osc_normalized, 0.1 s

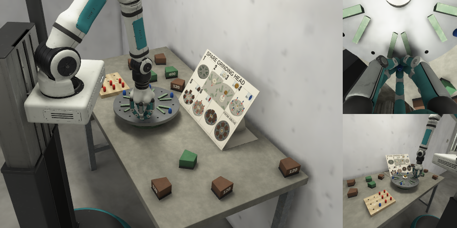R 304 247 101, 0 0 -100, 56 -83 0, 10, tips 0 -13 147, 12 -4 147, 7 11 147, -8 10 147, -13 -4 146. Base. Camera 475 -1098 1082, -3 81 -58, 100 5 2

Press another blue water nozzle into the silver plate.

[0.000, 0.000, -0.012, 0.000, 0.000, 0.000, 1.00, 0.000, 0.000, 0.000, 0.000, 0.000, 0.000, 0.000, 0.000, 0.000, 0.000, 0.000, 0.000, 0.000, 0.000, 0.000, 0.000, 0.000, 0.000]
